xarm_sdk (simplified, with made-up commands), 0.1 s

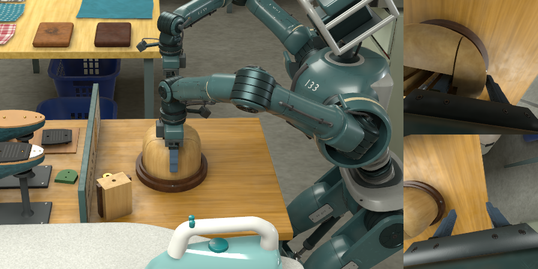R 474 -224 133, 1 0 -100, 1 -100 0, 69. L 473 68 73, 0 0 -100, -1 100 0, 69. Base. Camera 523 1572 1039, -7 -86 -51, -100 7 3
right.set_servo_cartesian([474.4, -223.8, 132.8, -179.9, -0.4, 0.8])
right.set_gripper_position(530)
left.set_servo_cartesian([473.2, 67.7, 72.9, 179.9, 0.2, -179.3])
left.set_gripper_position(530)
base.move(0.0, 0.0, 0.0)

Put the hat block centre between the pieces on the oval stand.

right.set_servo_cartesian([474.5, -223.6, 132.7, -179.9, -0.4, 0.8])
left.set_servo_cartesian([473.2, 67.7, 91.6, 179.9, 0.2, -179.3])
base.move(-0.2, 0.0, 0.0)
